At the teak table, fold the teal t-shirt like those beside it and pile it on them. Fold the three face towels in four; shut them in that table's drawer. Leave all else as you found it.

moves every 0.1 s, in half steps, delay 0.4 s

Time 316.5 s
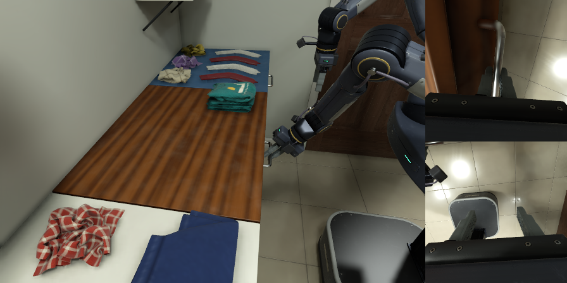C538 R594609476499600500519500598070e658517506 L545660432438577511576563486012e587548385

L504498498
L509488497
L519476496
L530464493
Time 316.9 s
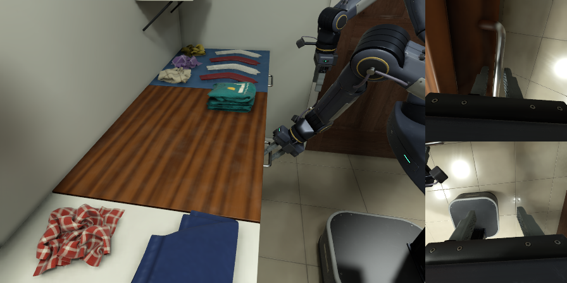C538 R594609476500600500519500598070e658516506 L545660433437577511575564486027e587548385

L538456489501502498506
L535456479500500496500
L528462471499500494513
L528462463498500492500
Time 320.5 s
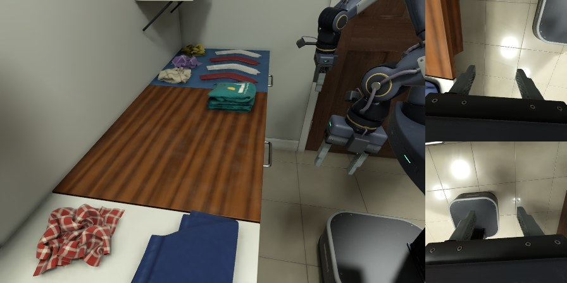C538 R594609476499600501519500598070e658517506 L571611365483598503597517482069e624503322

done
